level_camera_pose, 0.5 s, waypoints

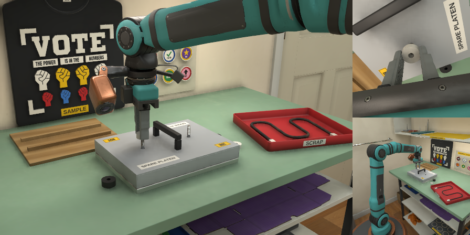R -75 343 851, 1 100 0, 36 -1 -93, 27. Camera 432, 1 34 94, 100 -2 0
R481586463501600500536499407027

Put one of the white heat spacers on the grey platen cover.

R481593463500600500536500407000
